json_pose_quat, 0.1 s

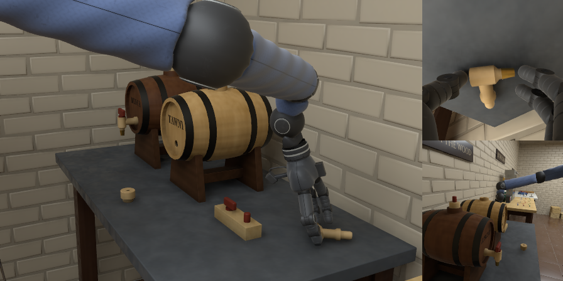R 918 9 27, 32 -7 -94, 45 89 8, 72, tips 0 -48 176, 15 47 178, -15 47 178. Camera 512 -1017 521, 14 96 -26, 99 -14 1
{"arm": {"position": [0.918, 0.009, 0.027], "rotation": [0.167, 0.233, 0.958, 0.002], "gripper": 0.072, "thumb": [0.000, -0.048, 0.176], "index": [0.015, 0.047, 0.178], "middle": [-0.015, 0.047, 0.178]}}

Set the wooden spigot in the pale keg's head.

{"arm": {"position": [0.918, 0.009, 0.024], "rotation": [0.166, 0.234, 0.958, 0.003], "gripper": 0.061, "thumb": [0.000, -0.043, 0.176], "index": [0.015, 0.042, 0.178], "middle": [-0.015, 0.042, 0.178]}}
